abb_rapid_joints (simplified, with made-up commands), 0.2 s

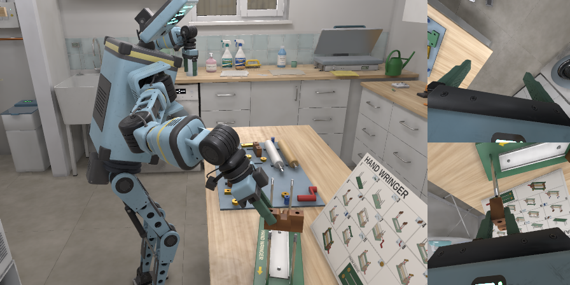R joints 122 125 -86 62 -89 69 151, 77 -901 228, 46 -35 -82, 60 80 0, 23. L joints 122 63 -79 117 -73 108 -122, 388 304 335, 0 0 -100, 0 100 0, 110. Torso joints 472. Base. Camera -334 -1443 689, 41 83 -38, 89 -45 -1
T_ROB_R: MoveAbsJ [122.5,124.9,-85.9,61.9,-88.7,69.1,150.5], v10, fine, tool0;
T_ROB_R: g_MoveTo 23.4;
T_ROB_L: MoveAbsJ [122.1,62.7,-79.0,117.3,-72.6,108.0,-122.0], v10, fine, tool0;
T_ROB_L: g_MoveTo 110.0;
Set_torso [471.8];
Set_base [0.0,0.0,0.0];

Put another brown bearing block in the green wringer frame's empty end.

T_ROB_R: MoveAbsJ [122.6,125.0,-86.1,61.9,-88.6,69.0,150.5], v10, fine, tool0;
T_ROB_R: g_MoveTo 0.2;
Set_base [-0.2,-0.1,0.0];
